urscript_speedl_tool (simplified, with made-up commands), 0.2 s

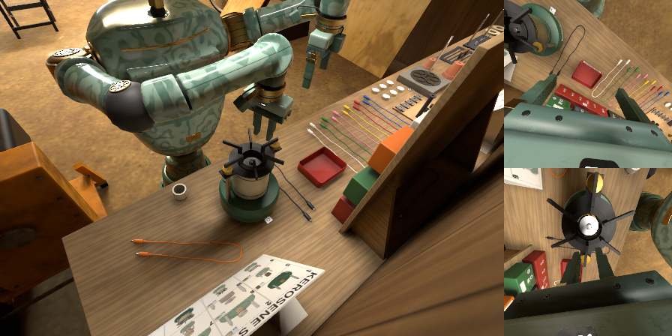R 57 460 491, -1 100 0, -84 0 55, 28. L 200 374 647, 0 100 0, 54 0 84, 110. Base. Camera 746, 5 78 63, 100 -6 0

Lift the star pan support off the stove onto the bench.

right: speedl(in_tool([-0.037, -0.014, 0.039, 0.02, -0.03, 1.15]), a=5)
right: rq_move(191)
left: speedl(in_tool([0.000, 0.000, 0.000, 0.00, 0.00, 0.00]), a=5)
left: rq_move(0)
set_base([0.000, 0.000, 0.00])
